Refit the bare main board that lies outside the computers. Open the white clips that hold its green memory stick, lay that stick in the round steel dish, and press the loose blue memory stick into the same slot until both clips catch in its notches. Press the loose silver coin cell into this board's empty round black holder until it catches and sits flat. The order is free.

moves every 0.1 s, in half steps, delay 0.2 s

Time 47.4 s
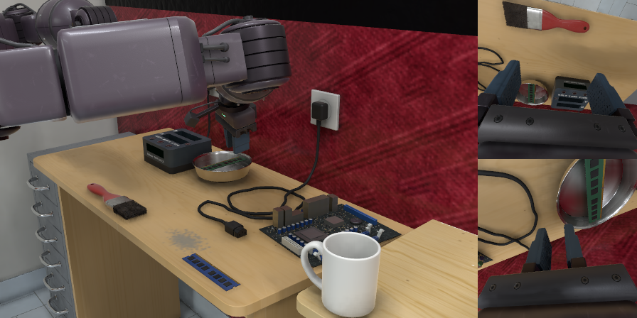C520 R499594537504595530451476584023e505528442 L426570530500600499438500578094e362530588

R506498488502500503500 L505502494500496500460
R524498443509498511500 L519510473500486500460
R543496406515496516500 L536520449500474500460
R552496387519496521500e532508359 L554530423500462500500
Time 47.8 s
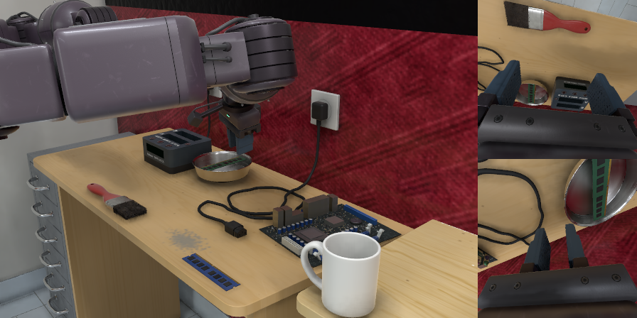C520 R500593533501595532451473583025e507527437 L427570529500600499436501577094e363536588

R547492388519494521500e521506360 L563536411502452499462
R548492389519494521500e507508365 L566538406502448499500e618532444
R550492388519496521500e497508371 L568538402500448500500e612530436
R547490388519496521500 L569536399500448500500
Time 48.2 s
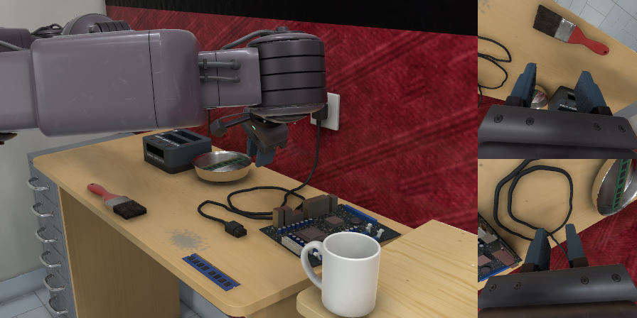C520 R510591510487589544453455576025e514529410 L439577512500600500416500554054e383543582

R546492389517496519500 L568538402499448498500
R548494392517496519500 L569540403499448498500
R546492399516496518500 L568540402500448497500
R536492419514496515500e480496442 L570538401502448499500
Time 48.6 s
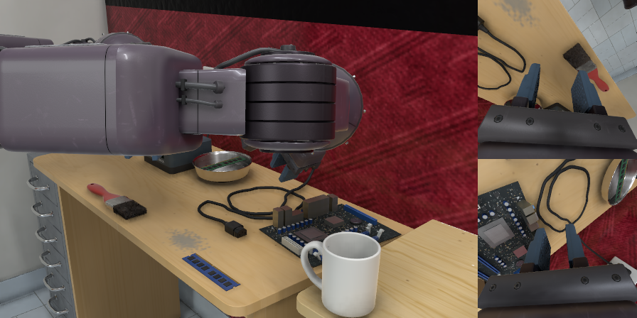C520 R521589485473579555459439568025e512531383 L454586491499600499402500518046e407549566

R523494444510496510500e486494463 L571538402499448498500
R512498473505498506500e495498486 L569540403499446498500
L569540403499446498500
L568536405499450498500
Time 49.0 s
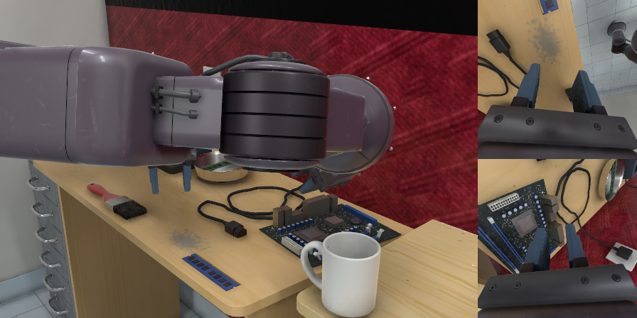C520 R528588470465571561463430561025e507531368 L469594469499600500402499478046e423556546

L561536412499454498500
L552530430500462497500
L538520451500472497500
L520508477499486498500
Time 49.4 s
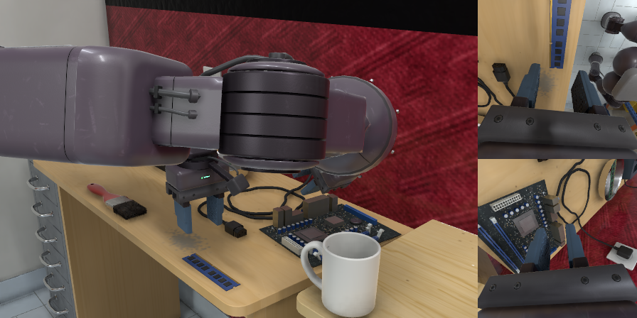C520 R528588470464571561464429561025e507531368 L483602450499600500417499445046e433559522

hold
hold
hold
hold
